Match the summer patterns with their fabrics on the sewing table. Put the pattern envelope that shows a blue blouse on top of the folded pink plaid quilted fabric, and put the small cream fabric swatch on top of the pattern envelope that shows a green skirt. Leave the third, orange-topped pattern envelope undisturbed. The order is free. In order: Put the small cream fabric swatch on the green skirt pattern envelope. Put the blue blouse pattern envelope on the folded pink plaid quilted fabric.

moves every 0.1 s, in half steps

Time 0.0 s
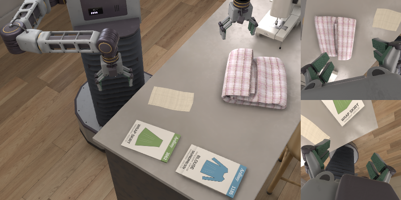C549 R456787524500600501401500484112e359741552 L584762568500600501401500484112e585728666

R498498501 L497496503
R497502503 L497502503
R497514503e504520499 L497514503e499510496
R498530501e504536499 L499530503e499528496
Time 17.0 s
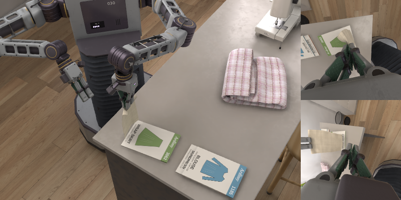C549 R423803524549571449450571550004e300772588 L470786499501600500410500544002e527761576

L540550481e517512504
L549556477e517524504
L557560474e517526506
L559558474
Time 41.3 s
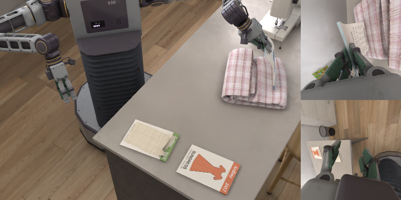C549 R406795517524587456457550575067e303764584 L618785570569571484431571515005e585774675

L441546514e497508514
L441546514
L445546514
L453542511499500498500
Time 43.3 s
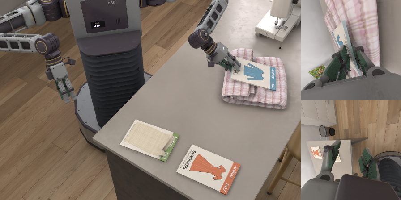C549 R406794517524587456457550575067e303764584 L590819577575565484437576514026e584773679

hold
L494496502
L481494505501500502500
L467492508501500504500
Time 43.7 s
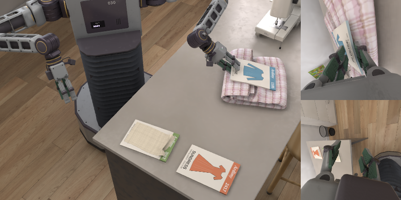C549 R406794517524587456457550575067e303764584 L588818577574565484436576514028e584773679

L459488511500500504500
L457484512500500506539
L465472509502500512500
L475458507504500518500
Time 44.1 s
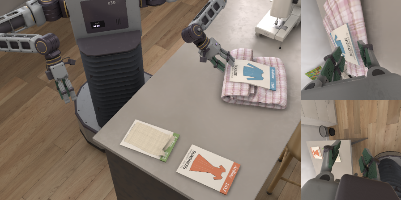C549 R406794517524587456457550575067e303764584 L580815579570569484432572515049e585773678

L483438506507500523500
L487422505508500527500
L491420504506500528500
L493428503505500526500
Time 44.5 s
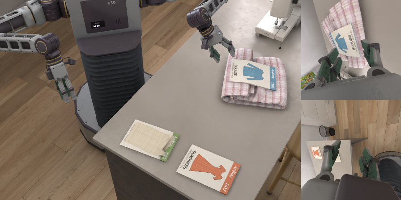C549 R406794517524587456457550575067e303764584 L577798580554583488418555518067e585772677

L494442502505500519500
L494458502503500514500
L496476501
L499490503501500502500
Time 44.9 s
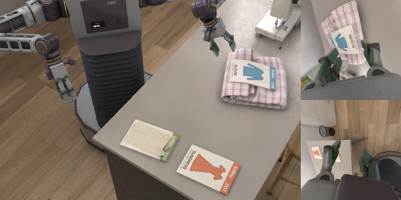C549 R406794517524587456457550575067e303764584 L576791580546588489414547519067e585770675

hold
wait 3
L496498501
hold
L496496501
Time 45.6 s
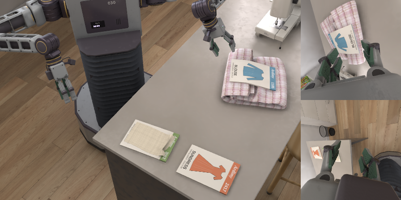C549 R406794517524587456457550575067e303764584 L576792580546588490414547519067e585770675

hold
hold
hold
hold
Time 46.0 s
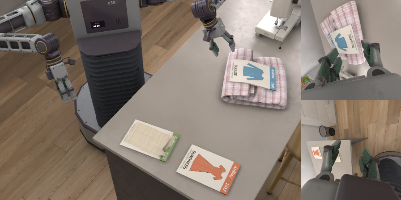C549 R406794517524587456457550575067e303764584 L576791580546588490414547519067e585770675

hold
hold
hold
hold
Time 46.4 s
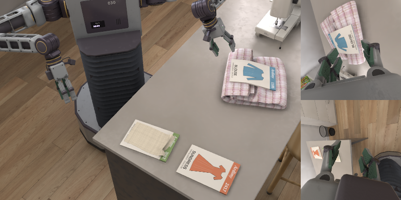C549 R406794517524587456457550575067e303764584 L576791580546588490414547519067e585770675

done
